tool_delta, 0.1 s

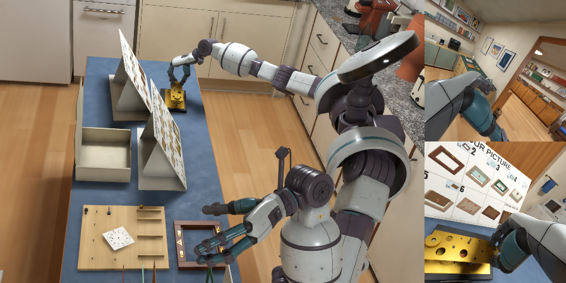R 21 1312 2303, -4 100 1, -95 -5 29, 18, tips 16 36 153, 35 76 155, 9 72 154. L 107 787 777, -90 44 3, 9 11 99, 119, tips 21 14 152, 30 -130 154, 6 -130 154. Base. Camera 1396, 9 58 81, 99 -15 0

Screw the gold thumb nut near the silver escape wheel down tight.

R502501499499500500485t510533489i496486495m499489494 L500499500 B500500500
